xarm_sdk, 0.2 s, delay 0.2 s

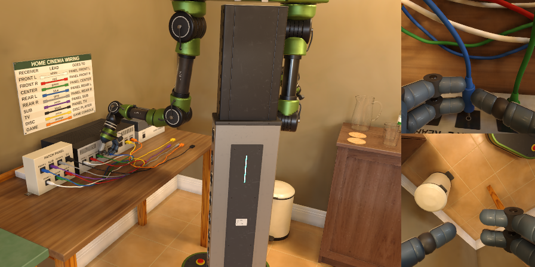R 384 -331 241, 12 9 -99, -46 89 2, 23, tips 0 -20 129, 12 20 131, -12 19 130. L 253 603 47, 13 4 -99, -82 57 -9, 4, tips 0 11 128, 12 -11 130, -12 -10 130. Base. Camera -1344 263 726, 94 -7 -33, -6 -100 3
right.set_servo_cartesian([383.9, -331.2, 240.8, 178.6, 8.5, -152.6])
right.set_gripper_position(152)
right.move_thumb(0.0, -20.3, 129.1)
right.move_index(11.5, 19.7, 130.8)
right.move_middle(-11.5, 19.1, 130.3)
left.set_servo_cartesian([252.9, 602.7, 46.5, -175.0, 6.2, -124.4])
left.set_gripper_position(30)
left.move_thumb(0.0, 11.2, 127.9)
left.move_index(11.5, -10.8, 130.2)
left.move_middle(-11.5, -10.0, 130.1)
base.move(0.0, 0.0, 0.0)

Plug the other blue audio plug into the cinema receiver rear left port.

right.set_servo_cartesian([383.9, -331.3, 240.8, 178.6, 8.5, -152.6])
right.set_gripper_position(150)
right.move_thumb(0.0, -20.5, 129.2)
right.move_index(11.5, 19.8, 130.7)
right.move_middle(-11.5, 19.2, 130.2)
left.set_servo_cartesian([258.6, 612.4, 46.9, -175.1, 6.3, -124.4])
left.set_gripper_position(0)
left.move_thumb(0.0, 0.0, 121.7)
left.move_index(11.5, 1.4, 122.4)
left.move_middle(-11.5, 0.3, 123.2)
